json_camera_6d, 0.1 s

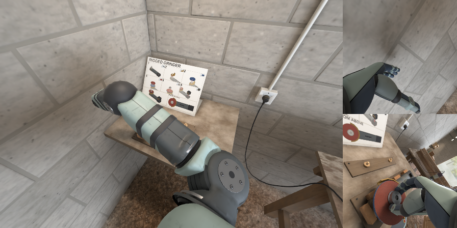R -150 35 693, 0 70 71, 97 17 -17, 32, tips 9 17 104, 21 61 105, 5 63 105, -8 35 48. L -464 228 302, -6 71 70, 85 40 -34, 81, tips 13 11 103, 18 -89 104, 3 -90 105, -10 -90 102. Base. Head -58 45. Camera 630, 0 -71 -70
{"right": {"position": [-0.150, 0.035, 0.693], "rotation": [0.241, -0.688, 0.684, 0.971, 0.173, -0.167], "gripper": 0.032, "thumb": [0.009, 0.017, 0.104], "index": [0.021, 0.061, 0.105], "middle": [0.005, 0.063, 0.105], "ring": [-0.008, 0.035, 0.048]}, "left": {"position": [-0.464, 0.228, 0.302], "rotation": [0.520, -0.572, 0.634, 0.852, 0.402, -0.335], "gripper": 0.081, "thumb": [0.013, 0.011, 0.103], "index": [0.018, -0.089, 0.104], "middle": [0.003, -0.090, 0.105], "ring": [-0.010, -0.090, 0.102]}, "base": [0.000, 0.000, 0.000], "head": [-1.005, 0.779]}

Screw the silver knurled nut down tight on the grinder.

{"right": {"position": [-0.150, 0.035, 0.693], "rotation": [0.224, -0.691, 0.688, 0.975, 0.160, -0.156], "gripper": 0.043, "thumb": [0.011, 0.011, 0.104], "index": [0.020, 0.066, 0.105], "middle": [0.005, 0.068, 0.105], "ring": [-0.008, 0.034, 0.053]}, "left": {"position": [-0.464, 0.228, 0.302], "rotation": [0.520, -0.572, 0.635, 0.852, 0.403, -0.335], "gripper": 0.081, "thumb": [0.013, 0.011, 0.103], "index": [0.018, -0.089, 0.104], "middle": [0.003, -0.090, 0.105], "ring": [-0.010, -0.090, 0.102]}, "base": [0.000, 0.000, 0.000], "head": [-1.004, 0.779]}
